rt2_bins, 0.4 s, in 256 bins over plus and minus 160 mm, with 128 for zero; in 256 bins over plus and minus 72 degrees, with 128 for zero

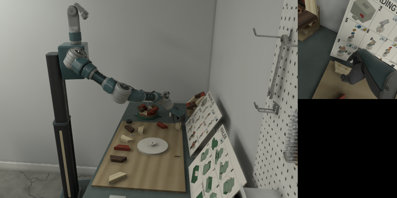R 712 -136 921, 8 20 -98, 94 -34 0, 29, tips 15 16 124, 15 78 125, 6 43 74, -10 40 66, -22 39 60. Base. Camera 328 -1614 1648, 11 93 -35, 99 -12 0

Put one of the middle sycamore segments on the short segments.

0 129 127 125 128 128 128 177 128 128 128 128 128 128 128 128 128 128 128 128 128 128 128 128 128 128
